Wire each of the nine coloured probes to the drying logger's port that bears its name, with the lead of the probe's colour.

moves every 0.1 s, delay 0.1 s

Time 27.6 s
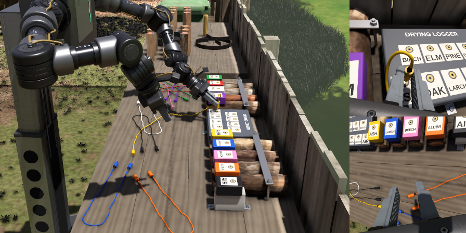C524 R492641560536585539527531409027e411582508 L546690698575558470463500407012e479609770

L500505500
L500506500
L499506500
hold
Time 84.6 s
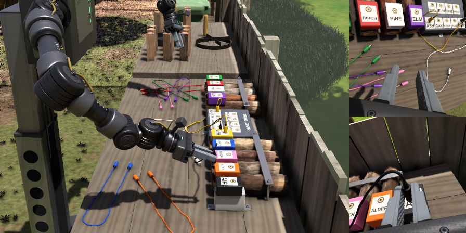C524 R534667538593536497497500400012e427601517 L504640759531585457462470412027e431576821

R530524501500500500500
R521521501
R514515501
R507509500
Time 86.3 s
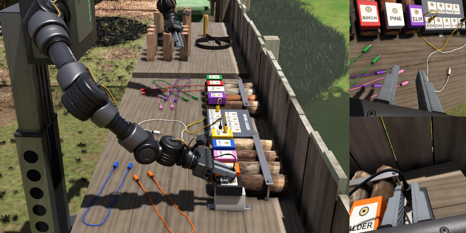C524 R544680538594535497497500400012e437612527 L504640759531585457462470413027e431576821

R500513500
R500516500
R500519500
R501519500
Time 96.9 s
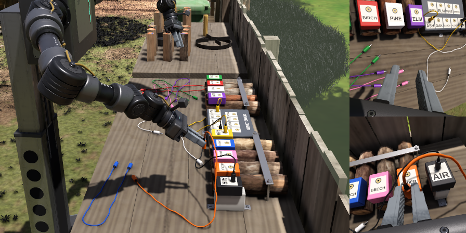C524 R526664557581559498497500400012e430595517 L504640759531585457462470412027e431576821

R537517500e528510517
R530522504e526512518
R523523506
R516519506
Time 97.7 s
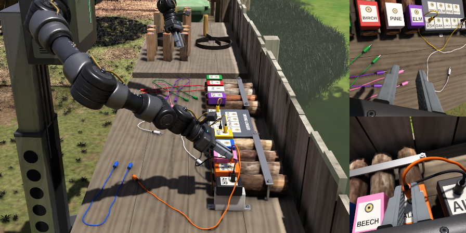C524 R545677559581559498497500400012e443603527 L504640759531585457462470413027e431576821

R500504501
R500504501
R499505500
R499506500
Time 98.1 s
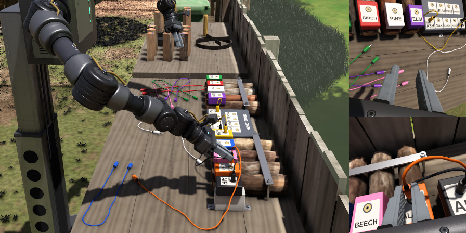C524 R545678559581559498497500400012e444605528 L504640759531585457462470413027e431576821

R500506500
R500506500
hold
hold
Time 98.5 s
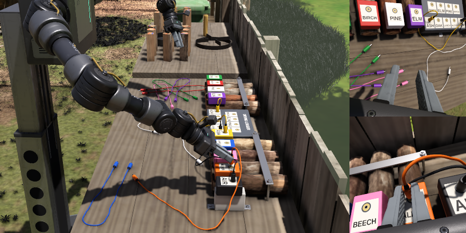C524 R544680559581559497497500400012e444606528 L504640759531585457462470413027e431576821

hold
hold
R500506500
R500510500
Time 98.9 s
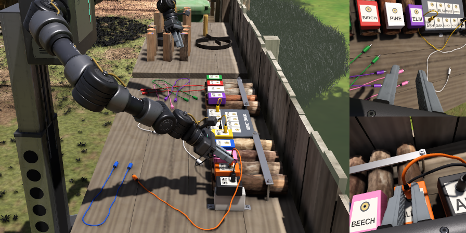C524 R545680559581559497497500400012e444606529 L504640759531585457462470413027e431576821

R500513500
R500513501
R500517500
R500519500
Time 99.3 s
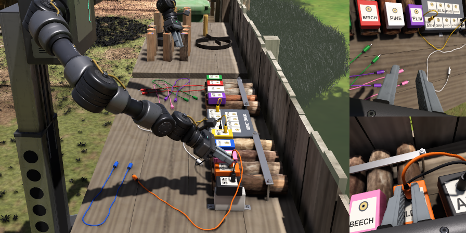C524 R545681559582557497496500400012e444607529 L504640759531585457462470413027e431576821

hold
hold
R500511500
R500508500
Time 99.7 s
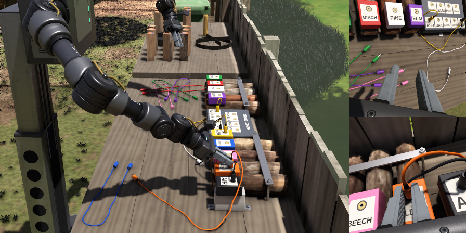C524 R545682559582556497496500400012e444608530 L504640759531585457462470413027e431576821

R500504501
R500502501
R500501501
hold
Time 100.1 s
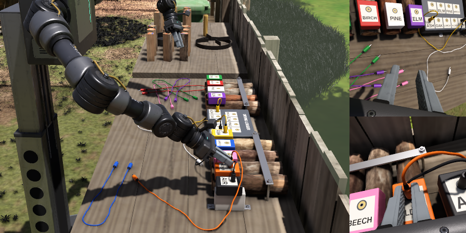C524 R545682559581558497497500400012e444607529 L504640759531585457462470413027e431576821

hold
R500501501500500500515
hold
hold
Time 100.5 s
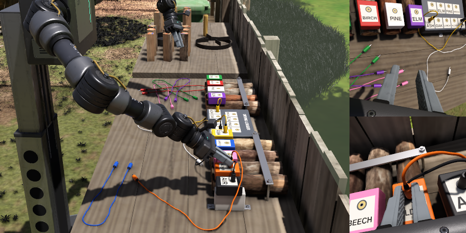C524 R545683559581558497497500400027e444607529 L504640759531585457462470413027e431576821

hold
R498498500
R495495500
R490492500
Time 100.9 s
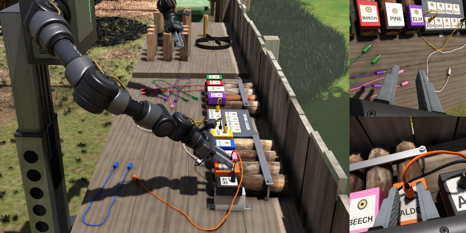C524 R544682559581559497497500400027e443607529 L504640759531585457462470413027e431576821

R484488500
R479481500501500500500
R474473500502500501500
R468469501506502505500
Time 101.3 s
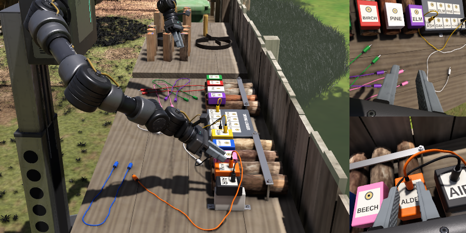C524 R536675560581559498497501400027e437602523 L504640759531585457462470413027e431576821

R459468503512505511500e477468478
R454475505517508515500e479468481
R454488506520509518500e484474487
R457500506520511520500
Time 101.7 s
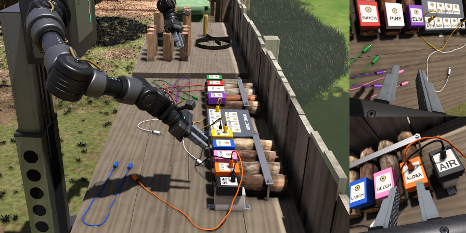C524 R519665561569572505486520403027e429591515 L504640759531585457462470413027e431575821

R461506505519512522500
R465508505518513523500
R468507505517514523500
R468507505515515524500
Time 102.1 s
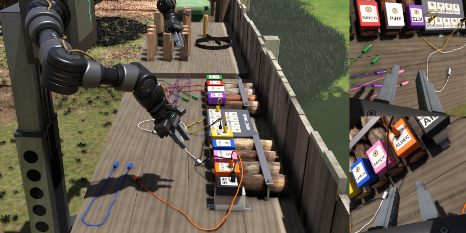C524 R504667563547587515461535415027e427587514 L504640759531585457462470413027e431575821

R469506505513515524500
R468507505512516524500
R468508505511516524500
R466510506509516525500
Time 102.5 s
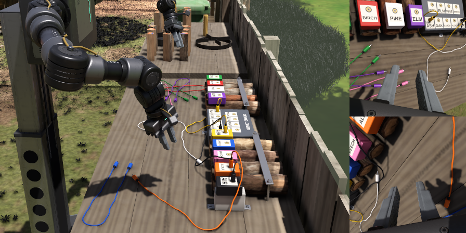C524 R491670565521595523433531433027e430586515 L504640759531585457462470413027e431575821

R462513507508516525500
R458519507506516525500
R456527507504515524500e505510504
R461530506503512519500
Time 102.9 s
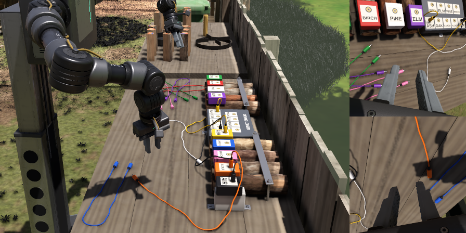C524 R475678568495595530413510452027e432589516 L504640759531585457462470413027e431576821

R472527504501507512500
R484519502501503506500
R494509501
hold
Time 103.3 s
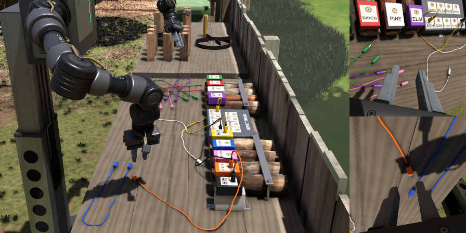C524 R467686569486594532409500458027e432592517 L504640759531585457462470413027e431576821

hold
hold
R499505502501499501500
R498512504503499502500
R496521508507497504500
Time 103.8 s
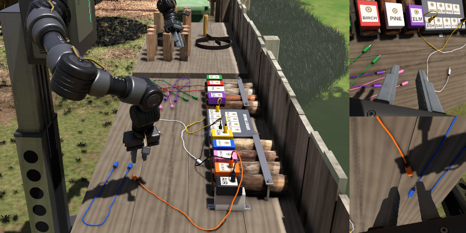C524 R467688570484593533410500457027e433594518 L504640759531585457462470413027e431576821

R495527510511496506500
R494533512514495508500
R494535512514495508500
R494532511510497505500
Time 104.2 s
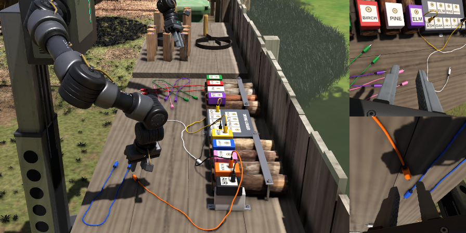C524 R464700575473584547413499451027e438603524 L504640759531585457462470412027e431576821

R495527509505499502500
R496520506
R497514503
R499509501
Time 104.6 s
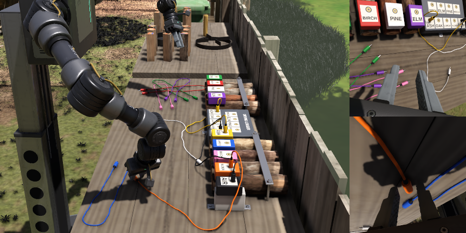C524 R463709577471581551413499451027e440609528 L504640759531585457462470413027e431576821

R500505500500500499473
R501502500
R500501500
hold
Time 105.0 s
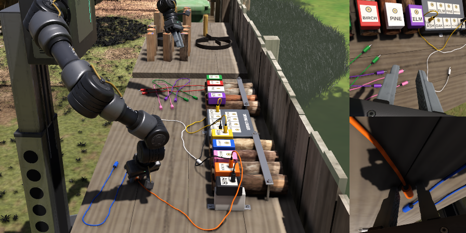C524 R463710577471581551413500451014e440610528 L504640759531585457462470413027e431576821

hold
hold
R501501501500500500500
hold
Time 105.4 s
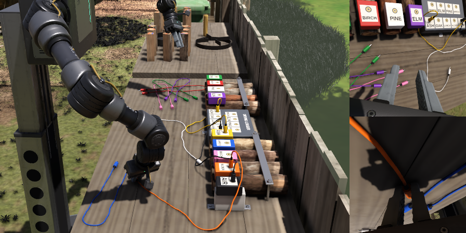C524 R463710577471581551413500451012e440610528 L504640759531585457462470413027e431576821

hold
hold
R500497500
R500492501
R501482501
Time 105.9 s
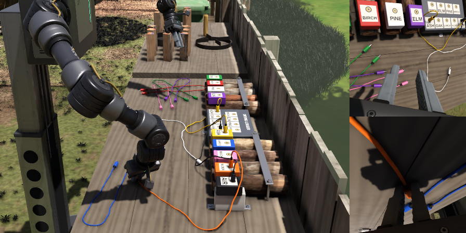C524 R463709577471581551413500451012e440609528 L504640759531585457462470413027e431576821

R502474503
R505464507500498496500e494476487
R507457513499497491500
R513450522499495485500
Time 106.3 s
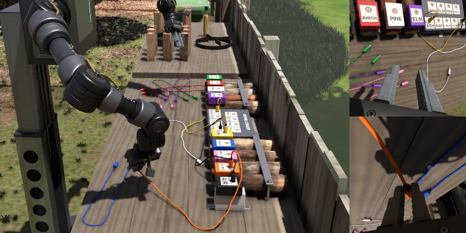C524 R465695580475583550414505449012e438601523 L504640759531585457462470413027e431576821

R517449531498493480500
R521456538497491476500
R523466542495491474500
R523476542494490473500
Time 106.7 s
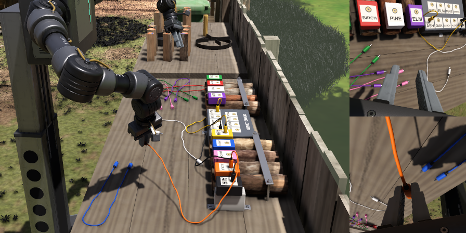C524 R473678594497590544426528439012e437595520 L504640759531585457462470413027e431576821

R522482541492490473500
R521486538491490474500
R520487536489490474500e534505526
R519488535487490475500e541505534
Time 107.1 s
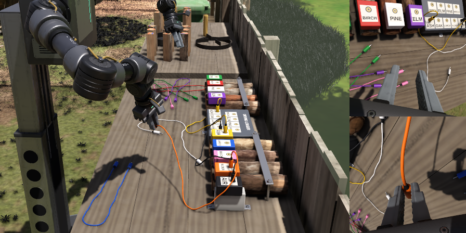C524 R481671610525591534449542425012e448597528 L504640759531585457462470412027e431576821

R518489535486490476500e547504545
R519489536484490477500e557497560
R520489536483491477500e566481581
R519490533484493480500e563471593
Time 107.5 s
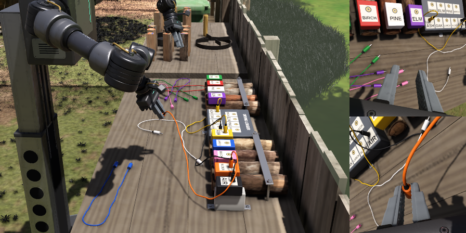C524 R489667625550584521474538411012e470595552 L504640759531585457462470412027e431576821

R518492529486494484500e551463600
R517494527487495486500e539453612
R520497528486496486500e526449627
R526498533484497486500e507459627
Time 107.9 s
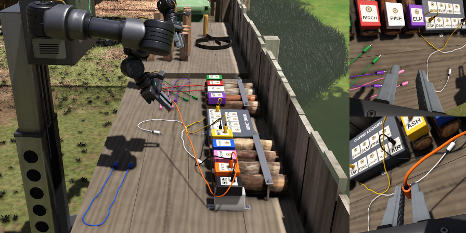C524 R496664637566574512489525404012e486578595 L504640759531585457462470412027e431576821

R530500538483497486500e492474615
R533504543484497487500e483493590
R534507545486497488500e485512558 Le500500499
R527507539490498492500e490517532
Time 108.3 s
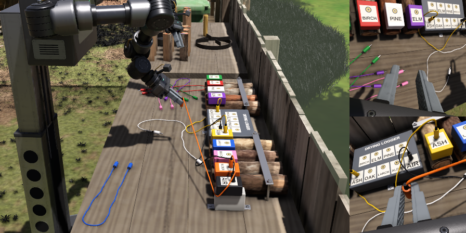C524 R509667651578562498495503400012e482575630 L504641758531585457462470413027e431577820

R517503532496498495500e494511517
R505502527 L497503504
R498497525 L496501508
hold
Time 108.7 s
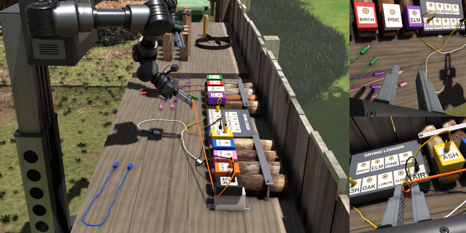C524 R515669655581559493494496400013e480578634 L505640757531585458462470412027e431575820

hold
hold
R499500502 L500501502
R501501494 L502499495
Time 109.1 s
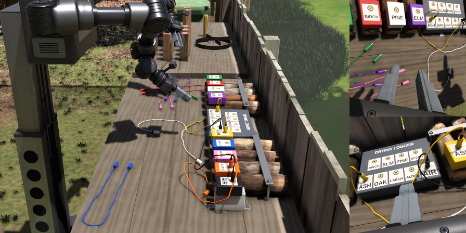C524 R513667662581559497497499400000e480578636 L503641761531585457463469412027e429575821

R501501491 L503498492
L502499495
hold
R499499503499500500527
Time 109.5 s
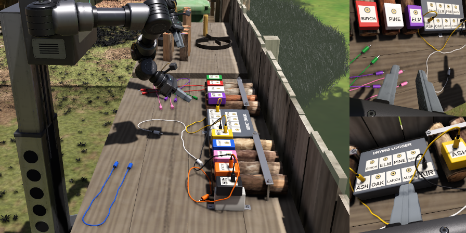C524 R514668659581559498497500400000e480577634 L505640758531585457462470412027e431575820

L498500503
R500500501 L498500501
R501500499 L499499499
hold
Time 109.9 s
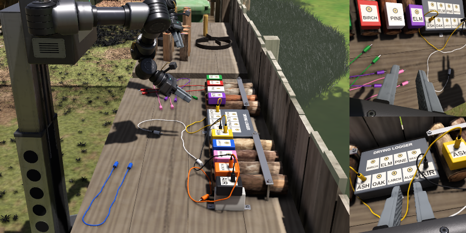C524 R513668660581559497497499400027e480577635 L504641759531585457462470413027e430575821

hold
hold
R499502494502501501500
R499504484504503502500
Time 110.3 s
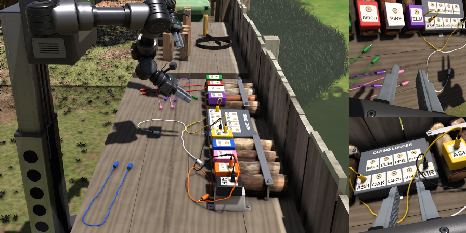C524 R513668660581559497497500400027e481577634 L504640759531585457462470413027e431575821

R499508467507506505500
R498511453511509509500
R498513445514512512500e515500416
R497514445516515513500e509510398
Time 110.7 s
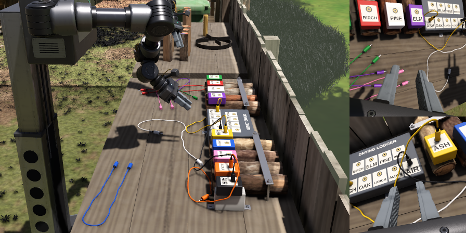C524 R513672643573568497484512402027e486577613 L504640759531585457462470413027e430575821

R497513448517517514500e497516395
R498511453517518514500e488514406
R498510458516518515500e483506425
R498507462514519515500e483501440
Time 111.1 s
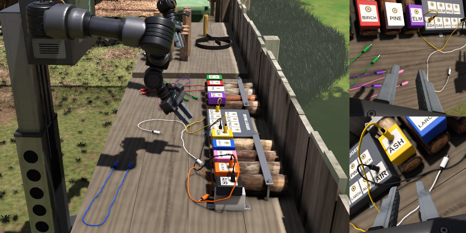C524 R512677623558582498457528414027e483582575 L504640758531585457462470413027e430576821

R498508465513520515500e484498454
R498509464512521515500e483501461
R499509463511522515500e484500466
R498509462510522515500e485500472
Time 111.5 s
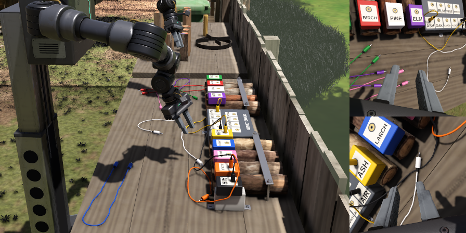C524 R511680609539592498429529436027e476582559 L504640759531585457462470413027e430575821

R498510460508523515500
R498511458507523515500
R498511453506523515500
R497513446504523515500
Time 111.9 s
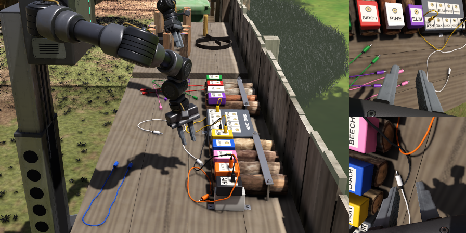C524 R511685592518598499408517465027e470583549 L504640759531585457462470413027e430575821

R497514443503522514500
R497514443502519512500
R498511453501513508500
R498508467500507504500e495501494 L500500500
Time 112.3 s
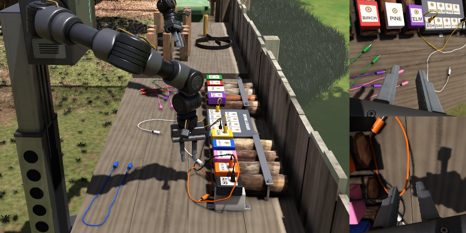C524 R510690570501600500400501491027e466586543 L504640759531585457462470412027e430575821

R499504482
R500501493
hold
hold
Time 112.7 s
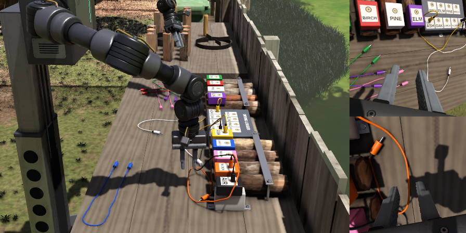C524 R509691565500600500400500494027e465586542 L504640759531585457462470413027e431575821

hold
R500504499500500500495
R500508498
R499514496
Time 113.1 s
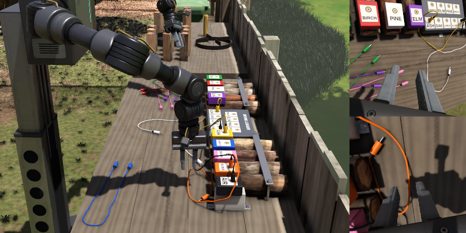C524 R509693565500600500400500494026e465587543 L504640759531585457462470413027e431575821

R500518494
R500523493
R500526493
R500527495
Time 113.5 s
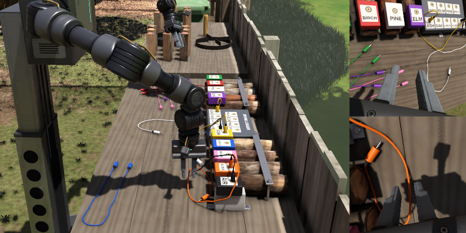C524 R509701562500600500400500494022e465593544 L504640759531585457462470413027e431575821

R500525496
R500520498
R500514499
R500509500
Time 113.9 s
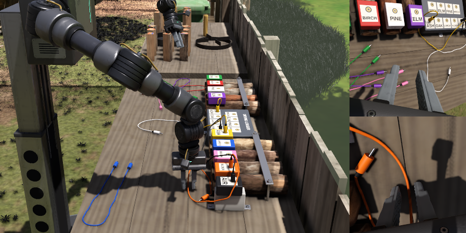C524 R509710561500600500400500494022e466599548 L504640759531585457462470413027e431575821

R499505500
hold
R500500500
R500500500500500500478
hold
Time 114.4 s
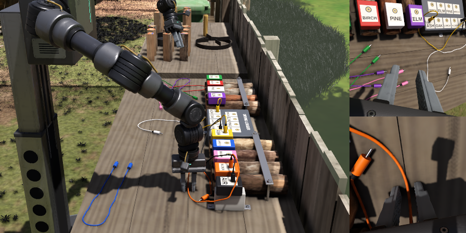C524 R509711561500600500400500494022e466600548 L504640759531585457462470413027e431575821

R500500500
hold
hold
hold
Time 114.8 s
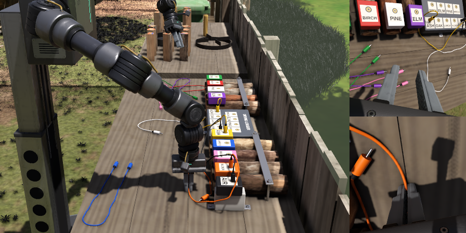C524 R509711561500600500400500494003e466600548 L504640759531585457462470413027e431575821

R500496500
R500491500
R499483498
R498476497500499500500
R497465494501494499500e493472481
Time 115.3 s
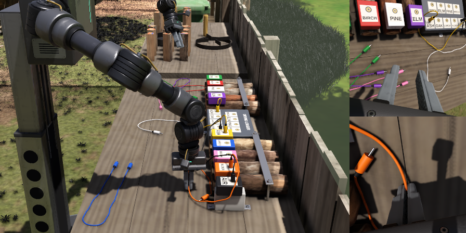C524 R509707561500600500400500493003e465595545 L504640759531585457462470413027e431575821

R495458492502489498500e489466476
R494454489502485497500e482465472
R493452489502482496500e478464472
R493451488502479494500e476464472
